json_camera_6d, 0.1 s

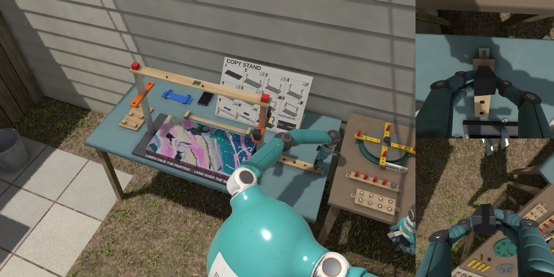R 707 384 1297, 14 63 77, -29 -71 64, 25, tips 0 -22 145, 12 20 146, -12 21 146. L 602 136 1939, -8 61 79, -40 70 -59, 25, tips 0 22 145, 12 -21 146, -12 -21 146. Base. Camera 2346, -4 -66 -75
{"right": {"position": [0.707, 0.384, 1.297], "rotation": [-0.946, 0.313, -0.085, -0.293, -0.712, 0.638], "gripper": 0.025, "thumb": [0.000, -0.022, 0.145], "index": [0.012, 0.020, 0.146], "middle": [-0.012, 0.021, 0.146]}, "left": {"position": [0.602, 0.136, 1.939], "rotation": [0.911, 0.363, -0.194, -0.404, 0.702, -0.587], "gripper": 0.025, "thumb": [0.000, 0.022, 0.145], "index": [0.012, -0.021, 0.146], "middle": [-0.012, -0.021, 0.146]}, "base": [0.000, 0.000, 0.000]}

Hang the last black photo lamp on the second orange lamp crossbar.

{"right": {"position": [0.707, 0.384, 1.297], "rotation": [-0.946, 0.313, -0.085, -0.293, -0.712, 0.638], "gripper": 0.010, "thumb": [0.000, 0.003, 0.135], "index": [0.012, -0.002, 0.137], "middle": [-0.012, -0.002, 0.136]}, "left": {"position": [0.604, 0.124, 1.892], "rotation": [0.935, 0.307, -0.176, -0.349, 0.719, -0.602], "gripper": 0.011, "thumb": [0.000, -0.004, 0.134], "index": [0.012, 0.000, 0.138], "middle": [-0.012, 0.000, 0.138]}, "base": [0.000, 0.000, 0.000]}
